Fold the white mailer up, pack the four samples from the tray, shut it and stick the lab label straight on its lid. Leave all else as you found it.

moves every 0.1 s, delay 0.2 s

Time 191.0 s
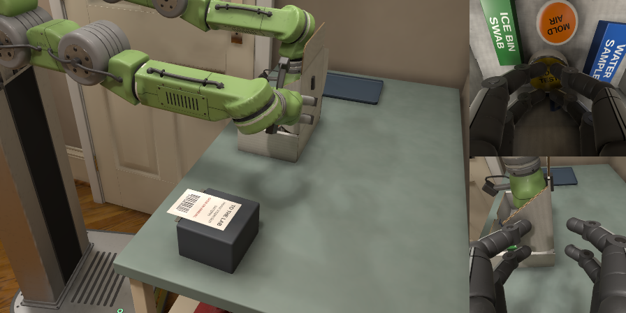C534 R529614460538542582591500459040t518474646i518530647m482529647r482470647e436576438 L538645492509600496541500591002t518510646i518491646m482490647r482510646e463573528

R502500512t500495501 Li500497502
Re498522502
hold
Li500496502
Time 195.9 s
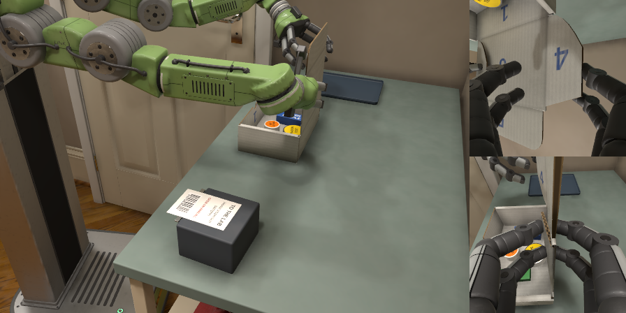C534 R539615476537542583591500460004t518490643i518510643m482511644r482493645e442577445 L551611522551550430581500559064t518541646i518462646m482462647r482538646e444591561

L482502487500482500500t500495500
L485502484500481500500t500495500
L489502482500480500500
L492501482500481500500
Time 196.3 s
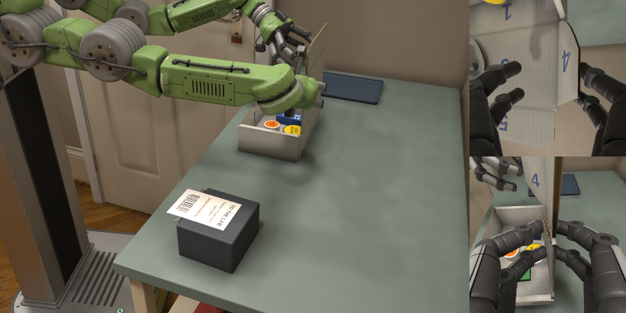C534 R539615476537542583591500460004t518490643i518510643m482511644r482493645e442577445 L544611519566550445564500577061t519539647i518462646m482462647r482538646e429596557

L494500483499484500500
L496500487499489500500
L498500493t499498500
hold
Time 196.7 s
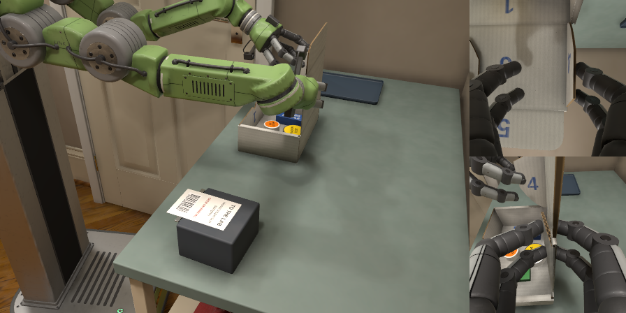C534 R539615476537542583591500460004t518490643i518510643m482511644r482493645e442577445 L541611513578550462544500590059t519537647i518462646m482462647r482539646e420598554

Lr500498500
hold
R499502501 L498500498500499500500r500497500
R499501501500500500500 L497501495500497500500t500499499
R497501503499500496500 L493503495500497500500
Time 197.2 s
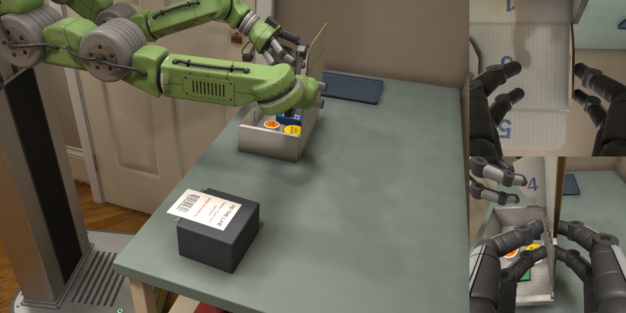C534 R539615476537542583591500460004t518490643i518510643m482511644r482493645e442577445 L541611512579550464542500591059t518537647i518462646m482462647r482539647e419598553

R491501505496500489500 L490507499t501500499r500496500
R486502507494499484500 L487510503
R483503508493497483500 L487511505t501501500r500495500
R484504507492495484500 L489512504500500499500t500501501
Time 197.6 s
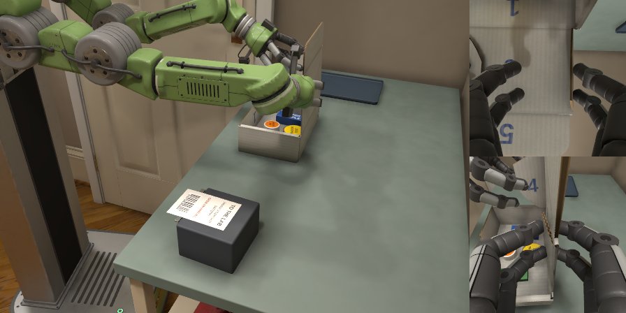C534 R537615477540542582591490460004t518490643i518510643m482511644r482493645e439579446 L538613511580550466539500592059t518536646i518462646m482462647r482540647e416598553

R486505507492492485500 L491513503t500501501
R488506507492491486500 L491514503499500498500r500494500
R488507506491491487500 L492514503499500496500
R488508506490491488500 L492514502498500495500r500493500
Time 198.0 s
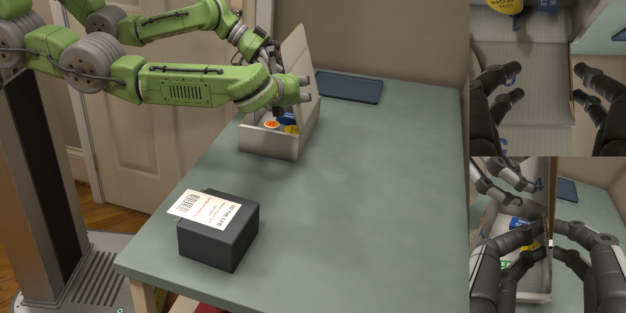C534 R532616479543542580589467470004t518491643i518511643m482510644r482493645e431585448 L534618513580549467538500592060t519538647i518462646m482462647r482540647e411600555

R488508506490491489500m500473485 L493514502498501495500
R490509506490492490500 L495513502498501496500
R491509505491493490500i500475486m500474486r500533478 L497512501499500497500r500493500
R492508505492494492500 L489507506500500500500
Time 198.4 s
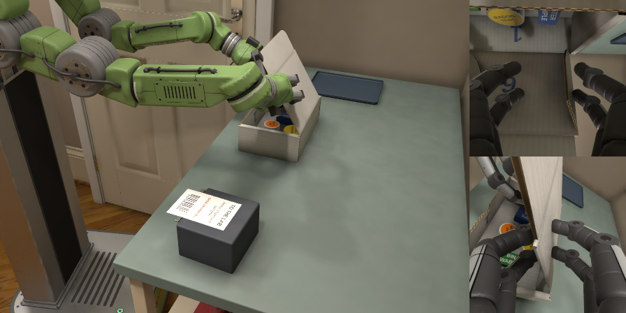C534 R528619481540546579586451485004t518490643i518510643m482509643r482492645e428587450 L531624514583543465538500592060t519538647i518462646m482462647r482539647e405603557

R494506504494496495500 L476499516503500506500
R496504503496497497500t500515492i500476487m500475486r500534477 L464491521505501512500
R497503502497497498500 L457486519506501515500r500495499
R497503502497498498500 L455483513506500515500
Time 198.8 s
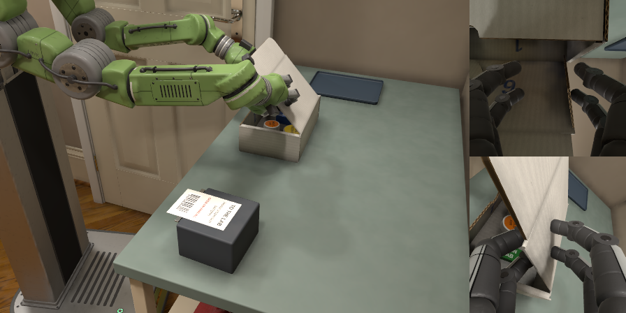C534 R525621482540549577581442495004t518489644i518509642m482509643r482492646e425589451 L525626519582547466538500592060t519538647i518462646m482462647r482537647e400603558

R497503502496498498500 L457479507506500514500r500501500
R497504501 L464474501510505510500r500504500
R497503501497498499500t500516491i500477488r500535476 L474469497518514505500r500505500
R498503501497498499500 L485466495524522500500
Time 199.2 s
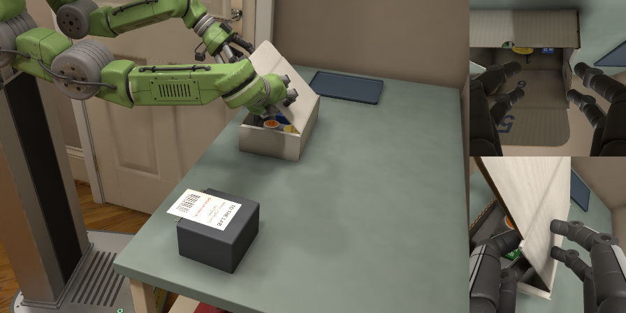C534 R525622483539551577579439499004t518489644i518509642m482509643r482492646e425590451 L507619524570565471539499592060t519538647i518462646m482462647r482534646e391596560

L493465493526526497500
L499468492526528495500
L502470492526528494500
L507474492525528493500
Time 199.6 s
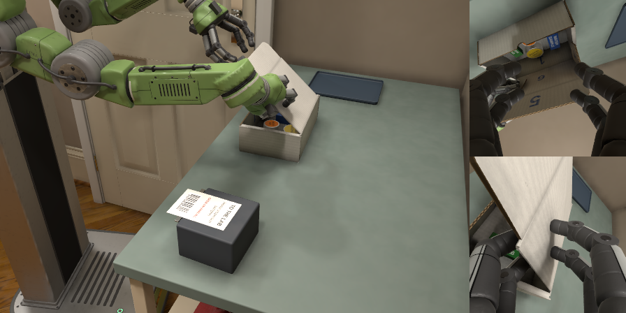C534 R524622483539552576579438502005t518489644i518509642m482509643r482492646e425590452 L501606522563573473564471571060t519538647i518462646m482462647r482538646e393592560

Rm500476487r500535475 L513477491524528493500
L517480491524528493500
L518480490524529493500
L520483489523528493500
